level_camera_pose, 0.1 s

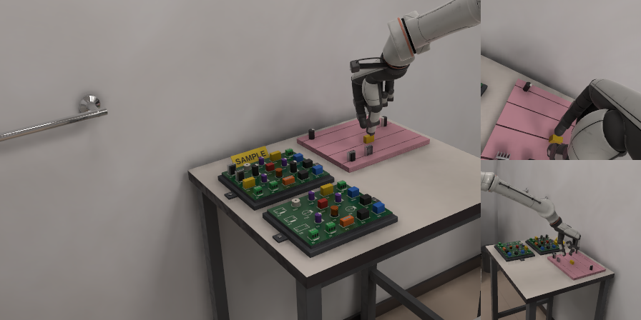R 269 577 1326, -1 100 4, -24 -4 97, 4, tips 21 48 177, 22 85 178, 9 62 105, -14 57 93, -30 56 84. Base. Camera 654, -4 44 90, 100 8 0
R567644582499600504476496597004t500500500i500500500m500500500r500500500l500500500 B500500500

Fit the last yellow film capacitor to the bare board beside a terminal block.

R569644585497600505463495593004t500500499
